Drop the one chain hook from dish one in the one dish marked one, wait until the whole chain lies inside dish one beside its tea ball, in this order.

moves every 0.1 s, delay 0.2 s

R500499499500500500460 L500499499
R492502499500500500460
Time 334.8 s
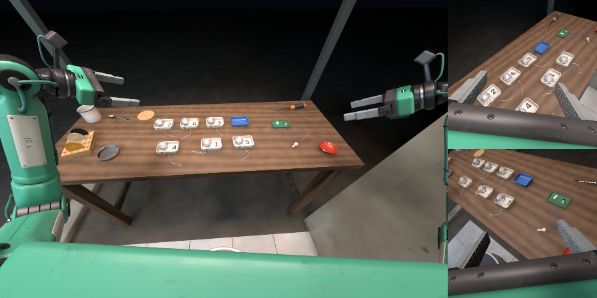C549 R603572356437562547566512574110e648602264 L427558363560549564562522425111e371611286

R479506500500499499460
R464510501500498498460
R454512502501498498464
R449515502500498499500e484514517
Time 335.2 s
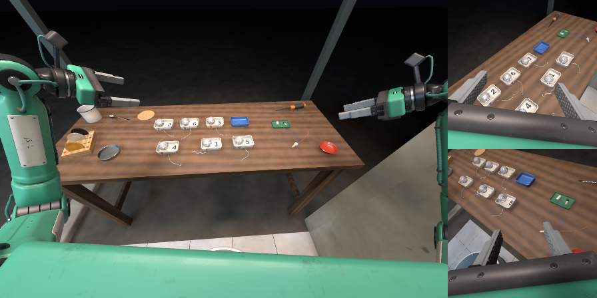C549 R597574357437562546566511575055e647603265 L427558363560549563562522425111e371611286

R447515503500498499500e481515520 L499499498
R448515503500498498500e481513521
R449516502501498498500e480512521
R449516502501498499500e478513521
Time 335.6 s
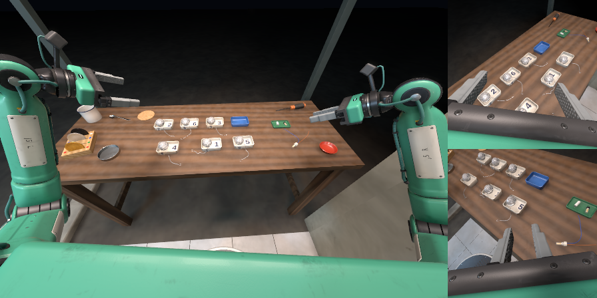C549 R572582358437564544563509577030e639609274 L427558363560549563562521425111e371611286

R449516502500498499500e475512522 L500499499
R449515503500497498500e473511524
R449516503
R449517503501498498500
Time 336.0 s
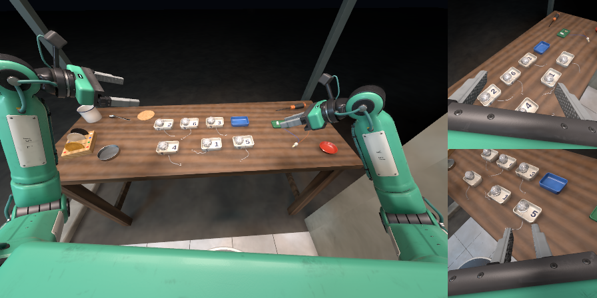C549 R553588360438566542561507579030e631613281 L427558363560549564562521425111e371611286

R449518502500498498500
R450517503500498499500
R450518503500498499500e465512518
R450519503500498498500e463511517
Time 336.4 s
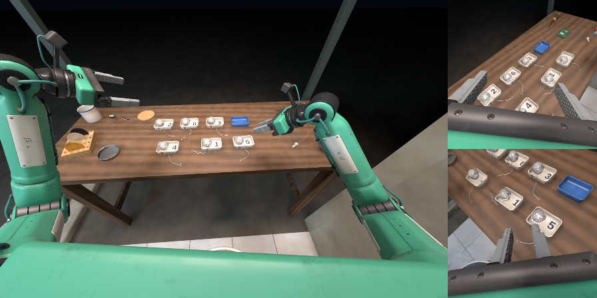C549 R527597362438568540558505581030e616619292 L427558363560549563562521425111e371611286

R450519503501497498500e464509515
R452519504501498498500e465508513
R452520504500498499500
R452521504500498499500
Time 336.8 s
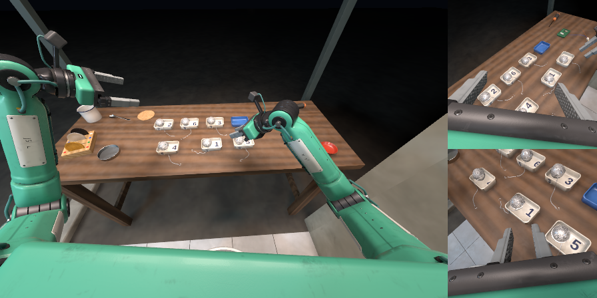C549 R508605363439569538556503583030e604622297 L427558363560549563562521425111e371611286

R452522505500498498500
R453523505501498498500
R454525505501498499500
R460526505500498499500
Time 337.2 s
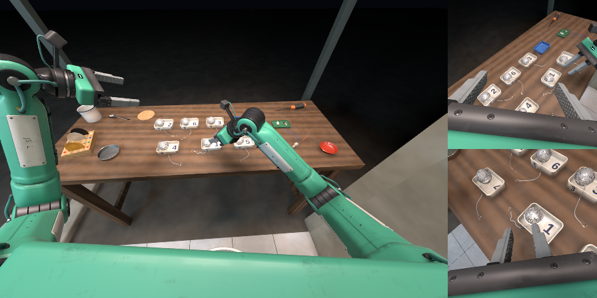C549 R486615365440571536553502585030e589624303 L427558363560549563562521425111e371611286

R468524506500498499500e472505500
R477521505e479505498
R485518503500499499500
R494511502
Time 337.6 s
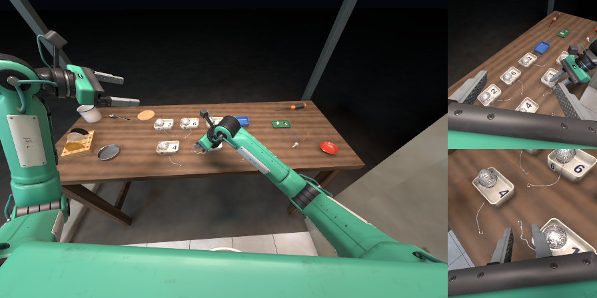C549 R469627368440573534550500586030e573626304 L427558363560549563562521425111e371611286

R499504501
hold
hold
hold
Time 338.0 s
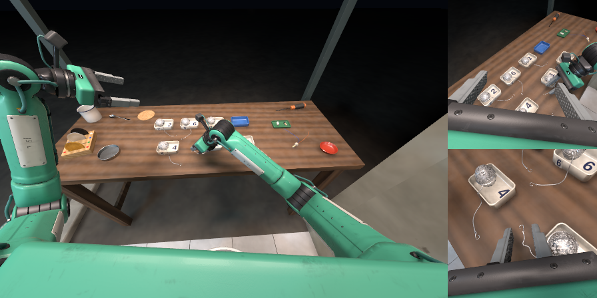C549 R467630369441573534550500587030e572627304 L427558363560549563562521425111e371611286

hold
R502498499
R502498498
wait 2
R501499499500500500481
hold
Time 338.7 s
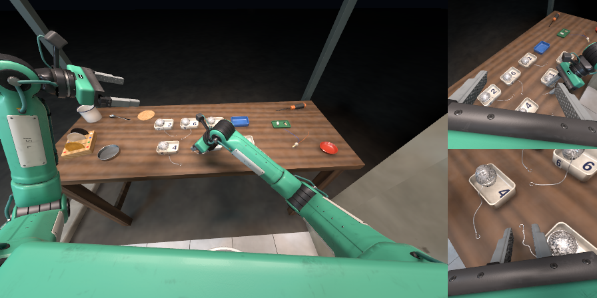C549 R467630368441573534550500587030e572627304 L427558363560549563562521425111e371611286

hold
hold
hold
R497503500
R492509502
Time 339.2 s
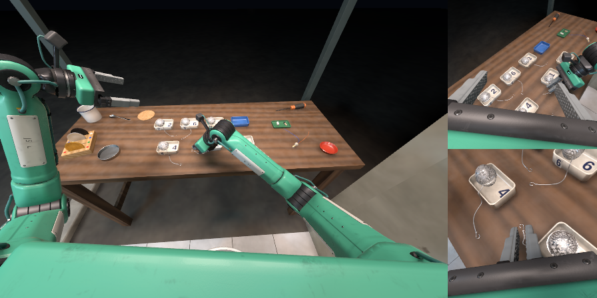C549 R467630368441573534550500587011e572627304 L427558363560549563562521425111e371611286

R491513502
R495513501
R498511500
R500508499
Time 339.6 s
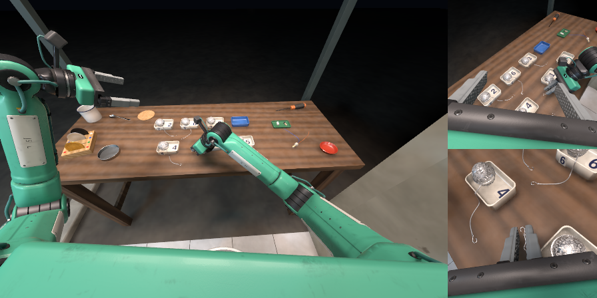C549 R464635369441573534550500587011e570628303 L427558363560549563562521425111e371611286

R501506499
R501505499
R501504499
hold
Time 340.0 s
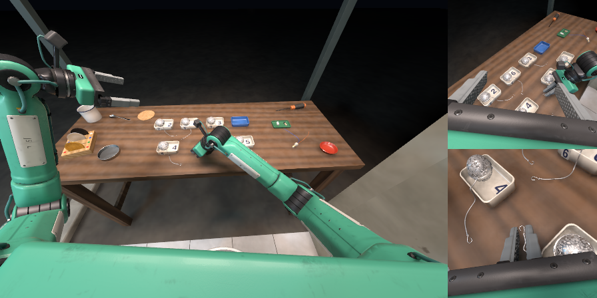C549 R464639369441573534550500587011e570629302 L427558363560549563562521425111e371611286

R500503499500500500500
hold
R500503499500500500489
hold
hold
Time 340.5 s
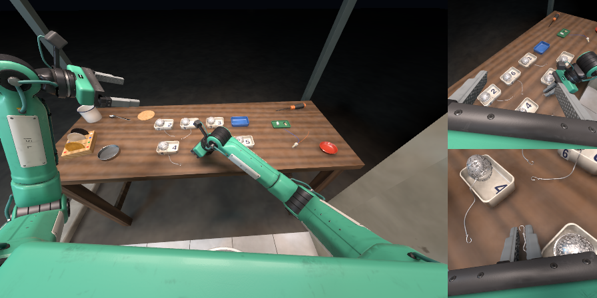C549 R463639370440572535550500587011e570629302 L427558363560549563562521425111e371611286

R502498501
R504490501
R509477502
R514465504
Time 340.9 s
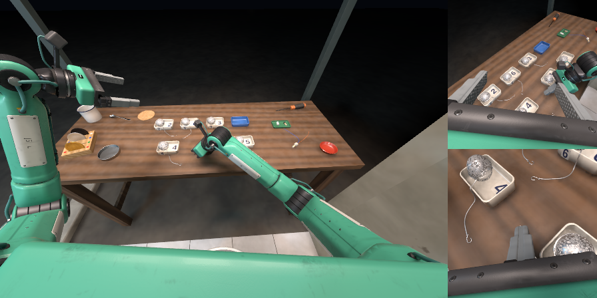C549 R464638370440572534550500587000e570629302 L427558363560549563562521425111e371611286

R519462506e507486513
R523463508e509486512
R528467509e513486510
R531471511e517486509
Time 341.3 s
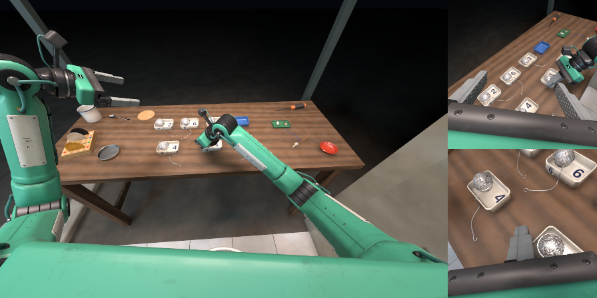C549 R470624372440572534550500587000e573624306 L427558363560549563562521425111e371611286

R532478511e518489506
R530483510e516491504
R526488509
R520493507500500499500
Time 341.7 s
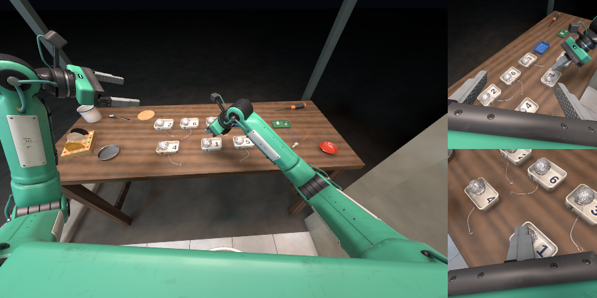C549 R485612378440572534550500587000e582618309 L427558363560549563562521425111e371611286

R513496504
hold
hold
hold
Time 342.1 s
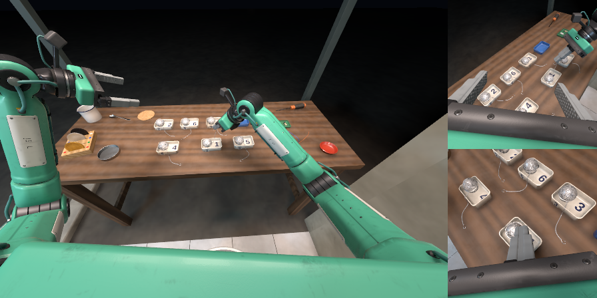C549 R490611380441573534550500587000e585617310 L427558363560549563562521425111e371611286

hold
hold
hold
hold
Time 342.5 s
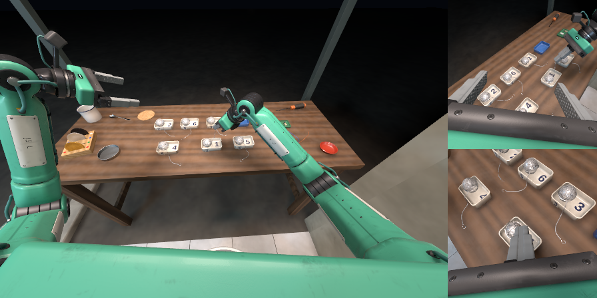C549 R490611380441573534550500587000e585617310 L427558363560549563562521425111e371611286

hold
hold
hold
hold
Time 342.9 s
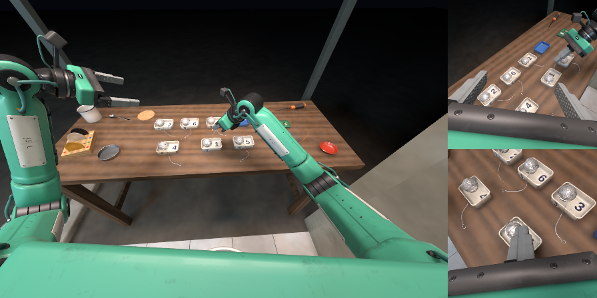C549 R490611380441573534550500587000e585617310 L427558363560549563562521425111e371611286

hold
hold
hold
hold
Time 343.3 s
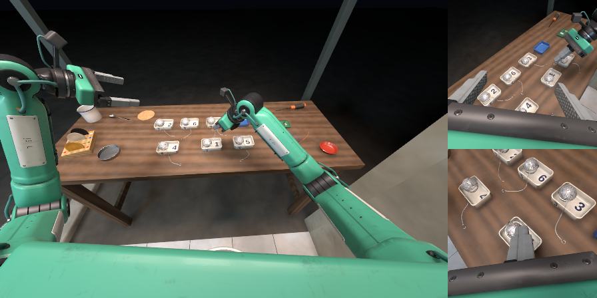C549 R490611380441573534550500587000e585617310 L427558363560549563562521425111e371611286

hold
hold
hold
hold
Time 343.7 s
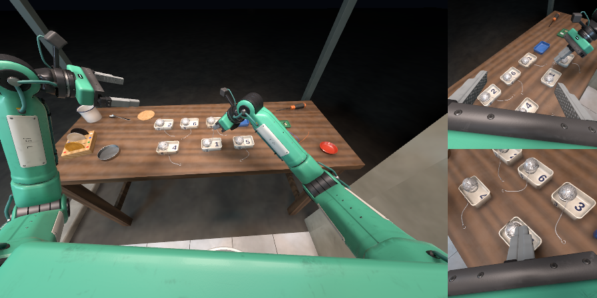C549 R490611380441573534550500587000e585617310 L427558363560549563562521425111e371611286

hold
hold
hold
hold
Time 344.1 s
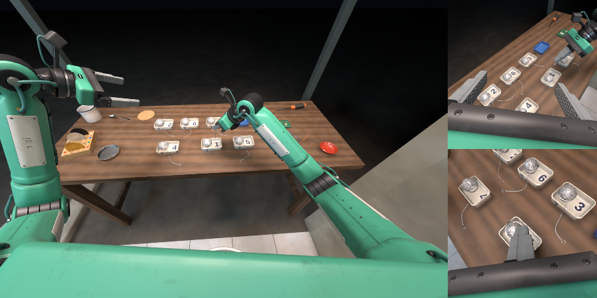C549 R490611380441573534550500587000e585617310 L427558363560549563562521425111e371611286

hold
hold
hold
hold
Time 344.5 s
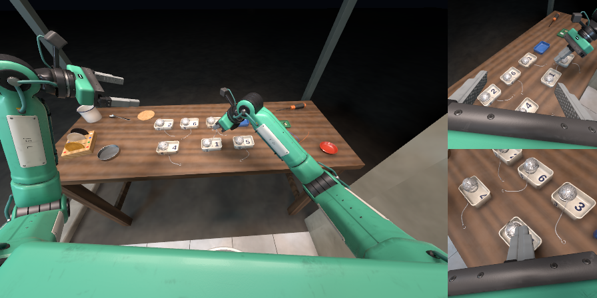C549 R490611380441573534550500587000e585617310 L427558363560549563562521425111e371611286

hold
hold
hold
hold
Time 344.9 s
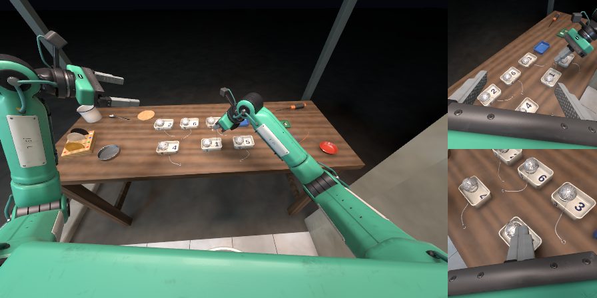C549 R490611380441573534550500587000e585617310 L427558363560549563562521425111e371611286

hold
hold
hold
R502508499
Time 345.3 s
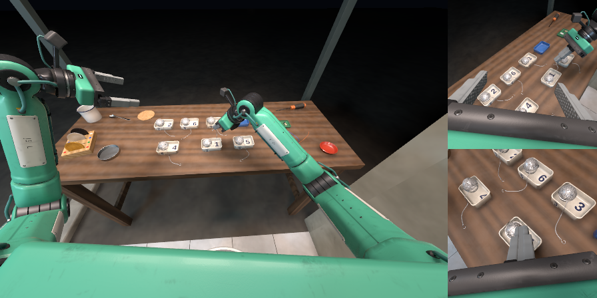C549 R490611380441573534550500587000e585617310 L427558363560549563562521425111e371611286

R502518499
R503526499
R502529499
R502529499
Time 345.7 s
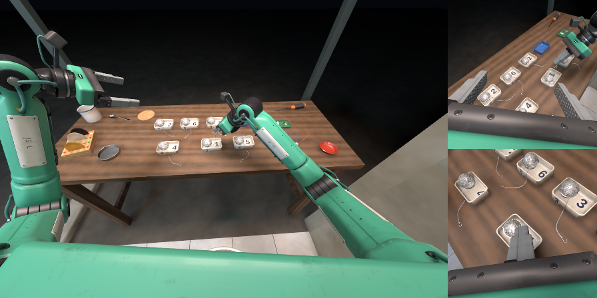C549 R490616380441573534550500587000e586618308 L427558363560549563562521425111e371611286

R502525499
R502518499
R501513499e498508494
R501506499
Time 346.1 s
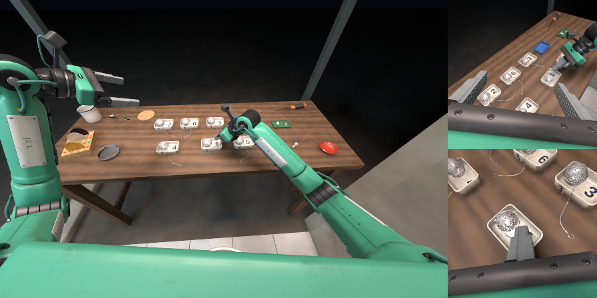C549 R491629380441573534550500587000e588624303 L427558363560549563562521425111e371611286

hold
R501499500
hold
hold
